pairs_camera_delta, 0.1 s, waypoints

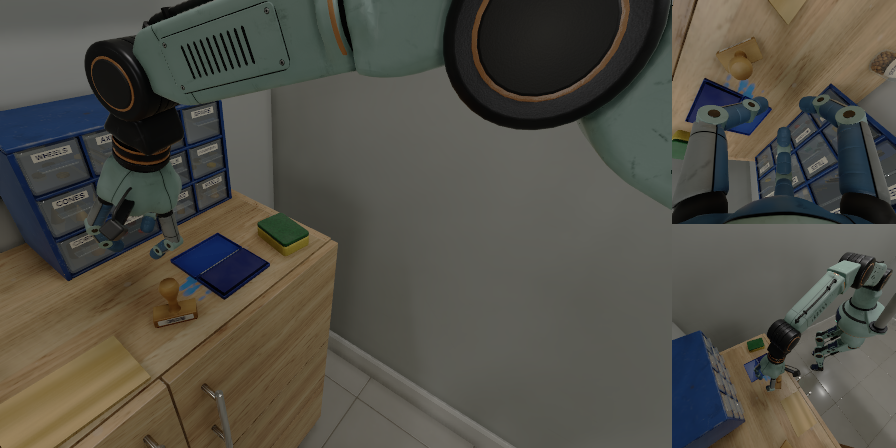R -282 22 526, -36 68 64, -83 -55 11, 41, tips 0 -29 146, 25 14 147, -24 14 146. Camera 1271, 8 -81 -58

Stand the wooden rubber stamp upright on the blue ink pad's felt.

position x=+25 y=+13 z=-12 rotation rx=+0.0 ry=-0.1 rz=+0.0 grip=+1 index index_x=+0 index_y=+0 index_z=+0 middle middle_x=-1 middle_y=+1 middle_z=+0
